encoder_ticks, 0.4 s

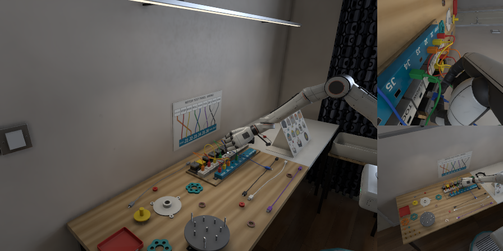R joints 8 52 83 -73 -48 4, 868 39 85, 77 -4 -64, 7 100 2, 1, tips 24 50 155, 26 81 158, 9 64 89, -14 62 79, -31 60 72. Torso joints 536. Base. Camera 279 1203 717, 57 -75 -35, -80 -61 1
2138,2640,2994,1218,1505,2097,1,24,50,155,26,81,158,9,64,89,-14,62,79,-31,60,72,536,0,0,2048

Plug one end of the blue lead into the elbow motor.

2140,2642,2991,1216,1503,2099,0,25,57,152,27,73,154,9,64,89,-15,62,78,-31,59,71,536,0,0,2048
